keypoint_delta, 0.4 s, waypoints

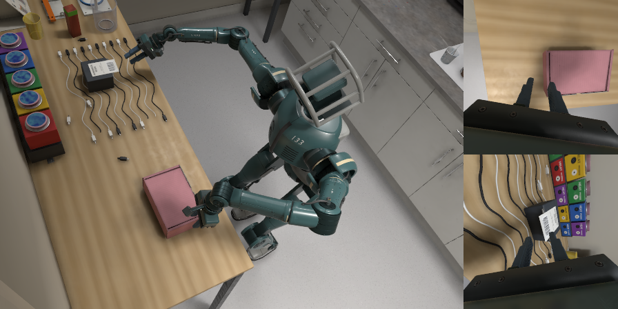R -230 1309 1287, -78 50 -36, -46 -86 -20, 34. L 87 1237 523, -28 96 0, -23 -7 97, 30. Base. Camera 1415, 14 83 53, 99 -17 0

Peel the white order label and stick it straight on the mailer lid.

R441520479502503502501503503 L500500500 B500500500
